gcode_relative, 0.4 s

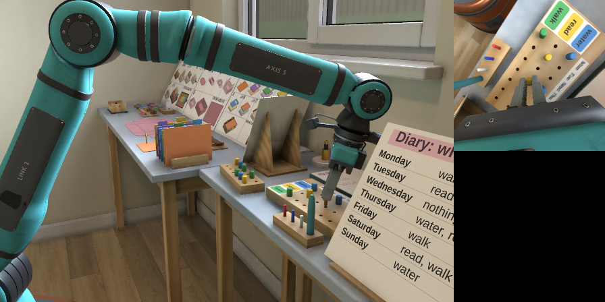R 679 -429 61, -16 23 -96, 81 59 0, 12. Camera -9 -943 404, 60 75 -28, 78 -62 -2

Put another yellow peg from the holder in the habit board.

G91 G1 X0.0 Y-0.1 Z-9.3 A0.0 B0.0 C0.0 S0.4
